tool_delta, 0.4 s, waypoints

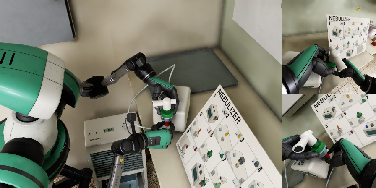R 44 781 761, 28 34 90, 95 1 -30, 2, tips 15 35 124, 16 59 125, 7 45 63, -10 43 56, -22 42 51. L 47 725 773, 1 69 -72, -100 0 -1, 24, tips 16 -19 124, 16 -73 125, 7 -45 63, -10 -44 56, -22 -42 51. Base. Camera 867, -4 64 77, 100 7 0

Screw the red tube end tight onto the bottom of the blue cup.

R500499501474500509498t502518494i503482493m500500500r500500500l500500500 L497500503499500500485t500471492i503528491m500500500r500501500l500500500
